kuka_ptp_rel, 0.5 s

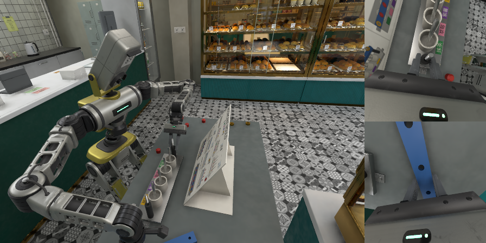R joints 84 56 -94 78 -92 81 -28, 501 -374 863, 0 0 -100, 76 -65 0, 35. L joints 77 58 -86 135 -103 53 4, 342 69 927, 17 -58 -80, -96 -29 0, 23. Torso joints 384. Base. Camera 783 -521 1529, -46 72 -52, 86 51 -6

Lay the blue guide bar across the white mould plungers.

R: PTP_REL {A1 6.40, A2 1.02, A3 3.04, A4 7.73, A5 2.11, A6 8.83, A7 0.63}
R: GRIP(20.7)
L: PTP_REL {A1 4.00, A2 0.37, A3 3.64, A4 0.84, A5 6.42, A6 3.49, A7 0.13}
L: GRIP(51.1)
